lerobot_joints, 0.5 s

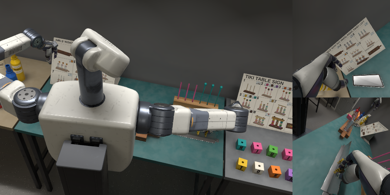R joints 53 66 -92 52 142 -67 -121, 434 -516 70, 0 0 -100, 13 99 0, 6, tips 16 31 125, 16 59 126, 6 44 74, -10 40 66, -22 39 60. L joints 89 65 -96 93 75 -48 25, 622 361 314, 0 0 -100, -99 17 0, 27, tips 15 -18 124, 15 -76 126, 7 -44 74, -10 -40 66, -21 -39 59. Torso joints 870. Base. Camera -561 -174 1281, 71 1 -71, 8 -99 7
{"right_j1.pos": 53.1, "right_j2.pos": 65.7, "right_j3.pos": -92.0, "right_j4.pos": 51.9, "right_j5.pos": 142.1, "right_j6.pos": -66.6, "right_j7.pos": -120.9, "right_grip.pos": 6, "right_thumb_x.pos": 15.5, "right_thumb_y.pos": 30.9, "right_thumb_z.pos": 124.8, "right_index_x.pos": 15.5, "right_index_y.pos": 59.2, "right_index_z.pos": 126.1, "right_middle_x.pos": 6.3, "right_middle_y.pos": 43.9, "right_middle_z.pos": 73.9, "right_ring_x.pos": -9.7, "right_ring_y.pos": 40.2, "right_ring_z.pos": 65.6, "right_little_x.pos": -21.6, "right_little_y.pos": 39.3, "right_little_z.pos": 59.6, "left_j1.pos": 89.1, "left_j2.pos": 65.1, "left_j3.pos": -96.0, "left_j4.pos": 92.9, "left_j5.pos": 74.8, "left_j6.pos": -48.5, "left_j7.pos": 24.6, "left_grip.pos": 28, "left_thumb_x.pos": 15.1, "left_thumb_y.pos": -17.6, "left_thumb_z.pos": 124.0, "left_index_x.pos": 15.1, "left_index_y.pos": -75.8, "left_index_z.pos": 125.5, "left_middle_x.pos": 6.7, "left_middle_y.pos": -43.9, "left_middle_z.pos": 74.1, "left_ring_x.pos": -9.9, "left_ring_y.pos": -40.3, "left_ring_z.pos": 66.1, "left_little_x.pos": -21.5, "left_little_y.pos": -39.2, "left_little_z.pos": 59.2, "t1.pos": 870.5, "forward.pos": 0.0, "left.pos": 0.0, "turn_left.pos": 0.0}

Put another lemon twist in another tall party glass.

{"right_j1.pos": 53.1, "right_j2.pos": 65.6, "right_j3.pos": -92.0, "right_j4.pos": 51.6, "right_j5.pos": 142.1, "right_j6.pos": -66.7, "right_j7.pos": -121.0, "right_grip.pos": 0, "right_thumb_x.pos": 15.5, "right_thumb_y.pos": 39.1, "right_thumb_z.pos": 122.4, "right_index_x.pos": 16.7, "right_index_y.pos": 51.3, "right_index_z.pos": 123.7, "right_middle_x.pos": 6.3, "right_middle_y.pos": 43.9, "right_middle_z.pos": 70.9, "right_ring_x.pos": -9.7, "right_ring_y.pos": 40.2, "right_ring_z.pos": 62.6, "right_little_x.pos": -20.6, "right_little_y.pos": 39.3, "right_little_z.pos": 56.6, "left_j1.pos": 89.1, "left_j2.pos": 65.1, "left_j3.pos": -96.0, "left_j4.pos": 92.9, "left_j5.pos": 74.8, "left_j6.pos": -48.5, "left_j7.pos": 24.6, "left_grip.pos": 28, "left_thumb_x.pos": 15.2, "left_thumb_y.pos": -17.3, "left_thumb_z.pos": 123.9, "left_index_x.pos": 15.1, "left_index_y.pos": -76.4, "left_index_z.pos": 125.6, "left_middle_x.pos": 6.7, "left_middle_y.pos": -43.8, "left_middle_z.pos": 73.4, "left_ring_x.pos": -9.9, "left_ring_y.pos": -40.3, "left_ring_z.pos": 66.3, "left_little_x.pos": -21.3, "left_little_y.pos": -39.3, "left_little_z.pos": 59.2, "t1.pos": 870.5, "forward.pos": 0.0, "left.pos": 0.0, "turn_left.pos": 0.0}
